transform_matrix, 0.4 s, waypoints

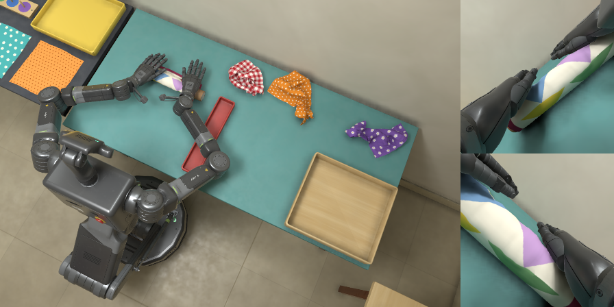R 675 -58 -6, 42 9 -90, 88 19 43, 30, tips 55 104 74, 27 144 97, 4 154 102, -17 145 98, -40 123 85. L 625 106 14, 43 -9 -90, -88 19 -44, 29, tips 56 -104 74, 27 -143 96, 4 -153 102, -17 -145 97, -40 -123 86. Base. Camera -3 -558 1626, 26 11 -96, 42 -91 1
right matrix: -0.213 0.880 0.425 0.675 0.977 0.192 0.092 -0.058 -0.001 0.434 -0.901 -0.006; gripper: 0.030; thumb: 0.055 0.104 0.074; index: 0.027 0.144 0.097; middle: 0.004 0.154 0.102; ring: -0.017 0.145 0.098; little: -0.040 0.123 0.085
left matrix: -0.208 -0.878 0.432 0.625 -0.978 0.188 -0.090 0.106 -0.002 -0.441 -0.898 0.014; gripper: 0.029; thumb: 0.056 -0.104 0.074; index: 0.027 -0.143 0.096; middle: 0.004 -0.153 0.102; ring: -0.017 -0.145 0.097; little: -0.040 -0.123 0.086
base: 0.000 0.000 0.000

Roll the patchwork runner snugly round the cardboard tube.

right matrix: -0.213 0.879 0.426 0.676 0.977 0.192 0.092 -0.058 -0.001 0.436 -0.900 -0.006; index: 0.027 0.143 0.097; middle: 0.004 0.153 0.102; ring: -0.017 0.145 0.097; little: -0.040 0.122 0.086
left matrix: -0.199 -0.880 0.431 0.590 -0.980 0.180 -0.086 0.112 -0.002 -0.440 -0.898 0.010; thumb: 0.055 -0.104 0.074; index: 0.027 -0.144 0.096; little: -0.040 -0.122 0.086
